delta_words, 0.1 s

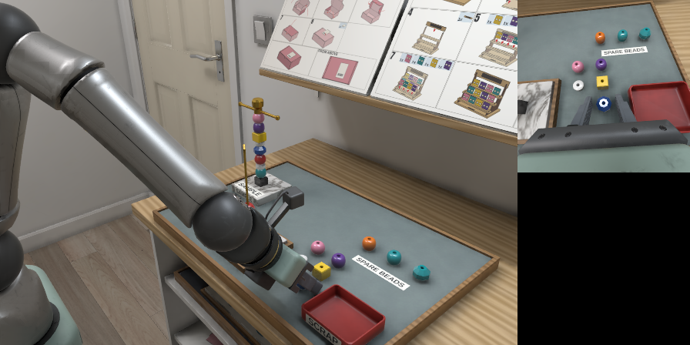R 53 487 587, 51 77 40, 62 0 -79, 42. Camera 525, -2 44 90, 100 4 0

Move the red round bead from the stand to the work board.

R up 2
